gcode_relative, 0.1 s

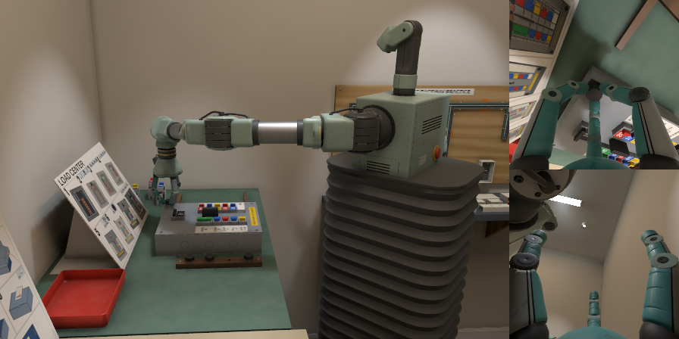R 205 -202 345, -1 15 99, 90 -43 7, 142, tips 0 -82 147, 71 41 147, -71 41 147. L 620 405 86, 1 0 -100, 29 -96 0, 19, tips 0 18 146, 15 -9 145, -16 -8 145. Base. Camera -494 1253 604, 63 -72 -29, -75 -66 1

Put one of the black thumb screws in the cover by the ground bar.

T2 G91 G1 X0.0 Y0.0 Z0.0 A0.5 B-0.1 C-12.8 S4.5
